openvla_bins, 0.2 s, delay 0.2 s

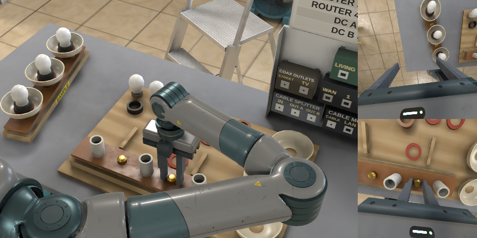R -17 148 1264, 1 72 69, 91 28 -30, 34. L -586 -318 1355, 1 72 70, 91 29 -31, 128. Base. Camera 1917, -1 -72 -70

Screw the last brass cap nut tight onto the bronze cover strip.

128 128 128 127 97 98 23 128 128 128 128 128 128 255 128 128 128
